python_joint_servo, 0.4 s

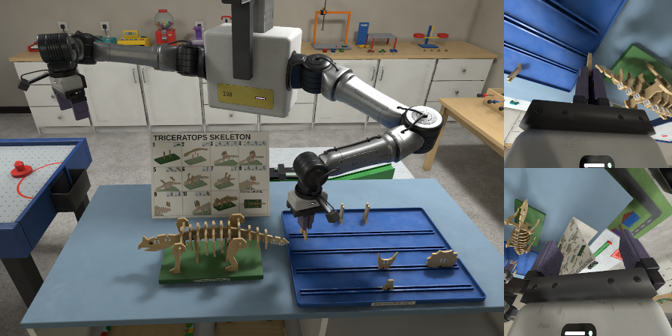R joints 106 68 -90 107 -80 103 -116, 463 -388 420, 0 0 -100, -40 -91 0, 94. L joints 71 63 -88 118 75 -81 -85, 432 305 172, 0 0 -100, 63 -78 0, 5. Torso joints 451. Base. Camera 1171 410 813, -80 -28 -53, -34 94 0
right.servo_j([1.852, 1.189, -1.565, 1.875, -1.388, 1.790, -2.019])
right.gripper.move(0.094)
left.servo_j([1.236, 1.097, -1.537, 2.058, 1.306, -1.412, -1.483])
left.gripper.move(0.005)
torso.move(0.451)
base.move(0.000, 0.000, 0.000)

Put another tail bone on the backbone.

right.servo_j([1.851, 1.190, -1.565, 1.875, -1.388, 1.789, -2.019])
left.servo_j([1.253, 0.909, -1.539, 2.055, 1.292, -1.473, -1.565])
left.gripper.move(0.000)
